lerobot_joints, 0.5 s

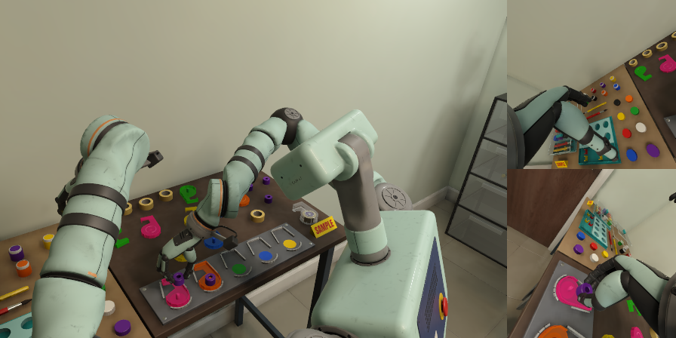R joints 132 44 -89 114 94 -64 81, 494 78 63, 0 -1 -100, 71 71 0, 17, tips 13 23 104, 17 52 105, 4 52 105. L joints 123 75 -56 102 126 -121 96, 576 205 254, 0 0 -100, -100 0 0, 81, tips 13 10 103, 18 -89 104, 3 -90 105. Torso joints 75. Base. Camera 88 579 689, 38 -78 -49, -88 -47 6
{"right_j1.pos": 132.1, "right_j2.pos": 44.2, "right_j3.pos": -89.1, "right_j4.pos": 113.8, "right_j5.pos": 93.7, "right_j6.pos": -64.4, "right_j7.pos": 81.0, "right_grip.pos": 21, "right_thumb_x.pos": 12.8, "right_thumb_y.pos": 23.0, "right_thumb_z.pos": 104.2, "right_index_x.pos": 17.5, "right_index_y.pos": 52.3, "right_index_z.pos": 105.2, "right_middle_x.pos": 3.7, "right_middle_y.pos": 52.2, "right_middle_z.pos": 104.9, "left_j1.pos": 123.0, "left_j2.pos": 75.3, "left_j3.pos": -55.6, "left_j4.pos": 102.4, "left_j5.pos": 126.4, "left_j6.pos": -120.9, "left_j7.pos": 96.1, "left_grip.pos": 100, "left_thumb_x.pos": 12.7, "left_thumb_y.pos": 10.3, "left_thumb_z.pos": 103.3, "left_index_x.pos": 17.8, "left_index_y.pos": -89.1, "left_index_z.pos": 104.2, "left_middle_x.pos": 3.4, "left_middle_y.pos": -89.6, "left_middle_z.pos": 105.2, "t1.pos": 75.2, "forward.pos": 0.0, "left.pos": 0.0, "turn_left.pos": 0.0}

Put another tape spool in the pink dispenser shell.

{"right_j1.pos": 132.2, "right_j2.pos": 41.2, "right_j3.pos": -90.7, "right_j4.pos": 113.6, "right_j5.pos": 90.6, "right_j6.pos": -63.3, "right_j7.pos": 84.6, "right_grip.pos": 3, "right_thumb_x.pos": 13.8, "right_thumb_y.pos": 38.2, "right_thumb_z.pos": 99.9, "right_index_x.pos": 17.2, "right_index_y.pos": 42.0, "right_index_z.pos": 102.1, "right_middle_x.pos": 3.3, "right_middle_y.pos": 46.8, "right_middle_z.pos": 102.7, "left_j1.pos": 122.8, "left_j2.pos": 75.3, "left_j3.pos": -55.5, "left_j4.pos": 102.4, "left_j5.pos": 126.2, "left_j6.pos": -120.7, "left_j7.pos": 96.0, "left_grip.pos": 100, "left_thumb_x.pos": 12.7, "left_thumb_y.pos": 10.3, "left_thumb_z.pos": 103.3, "left_index_x.pos": 17.8, "left_index_y.pos": -89.1, "left_index_z.pos": 104.2, "left_middle_x.pos": 3.4, "left_middle_y.pos": -89.6, "left_middle_z.pos": 105.2, "t1.pos": 75.8, "forward.pos": 0.1, "left.pos": 0.2, "turn_left.pos": 0.0}
